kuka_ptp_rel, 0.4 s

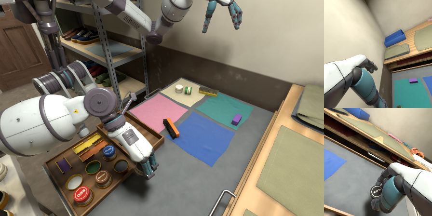R joints 35 43 -42 120 12 -83 68, 597 -198 119, 2 4 -100, 96 -29 0, 42, tips 21 25 153, 29 88 154, 5 87 154. L joints 36 44 5 125 32 -96 29, 634 427 420, 17 4 -98, -96 -22 -18, 119, tips 21 14 152, 30 -130 154, 6 -130 154. Torso joints 527. Base. Camera 804 -412 606, -39 66 -64, 87 50 -2

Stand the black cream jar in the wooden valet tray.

R: PTP_REL {A1 -12.72, A2 5.73, A3 6.46, A4 6.92, A5 -1.85, A6 11.13, A7 14.09}
R: GRIP(27.5)
L: PTP_REL {A1 -0.17, A2 -0.04, A3 -0.04, A4 -0.05, A5 -0.07, A6 0.09, A7 -0.02}
